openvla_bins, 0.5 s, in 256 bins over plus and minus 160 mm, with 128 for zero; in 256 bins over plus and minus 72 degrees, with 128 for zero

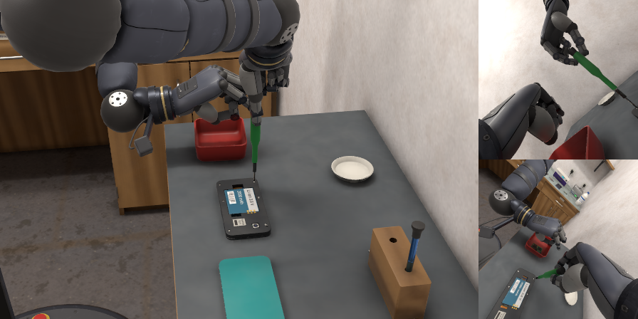R 26 -70 949, 6 83 56, -7 -56 83, 1, tips 16 37 124, 16 61 125, 7 45 63, -10 43 56, -22 42 51. L 23 -87 1080, 85 29 44, -50 69 52, 0, tips 21 -44 81, 17 -48 124, 6 -44 74, -10 -40 66, -23 -38 60. Base. Camera 1489, -1 -83 -56

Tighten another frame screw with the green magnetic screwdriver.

126 128 128 129 177 161 0 128 128 128 128 128 128 128 128 128 128 128 128 128 128 128 128 128 128 128 128 128 0 128 128 128 128 128 128 128 128 128 128 128 128 128 128 128 128 128 128
